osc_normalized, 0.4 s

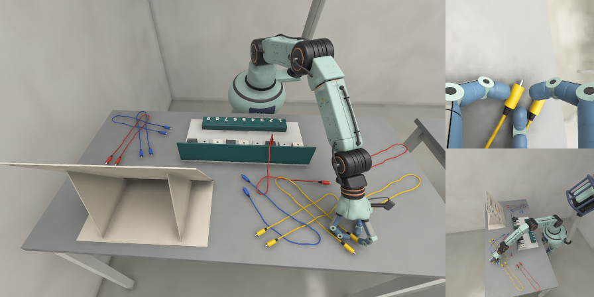R 771 110 11, 59 10 -80, 55 -78 30, 26, tips 0 -21 133, 18 11 132, -18 11 132. Base. Camera 951 -306 688, -67 6 -74, 11 99 -2

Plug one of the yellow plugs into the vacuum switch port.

[-0.009, 0.008, -0.032, -0.006, 0.002, 0.270, 0.62, 0.000, 0.000, 0.000, 0.000, 0.000, 0.000, 0.000, 0.000, 0.000, 0.000, 0.000, 0.000]
